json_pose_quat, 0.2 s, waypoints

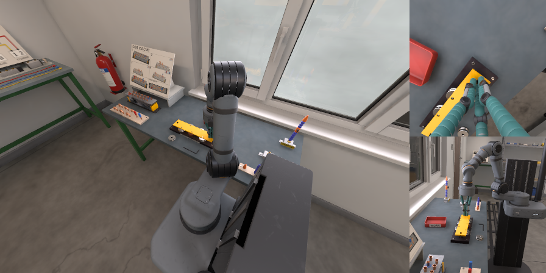R 223 -382 57, 1 -1 -100, -99 14 -1, 7. Base. Head -59 49. Camera -20 102 670, 34 -56 -75, -86 -51 0
{"arm": {"position": [0.223, -0.382, 0.057], "rotation": [0.000, 0.655, -0.755, 0.005], "gripper": 0.007}, "base": [0.000, 0.000, 0.000], "head": [-1.031, 0.854]}

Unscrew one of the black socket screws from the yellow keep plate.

{"arm": {"position": [0.223, -0.383, 0.057], "rotation": [0.000, 0.652, -0.758, 0.005], "gripper": 0.018}}
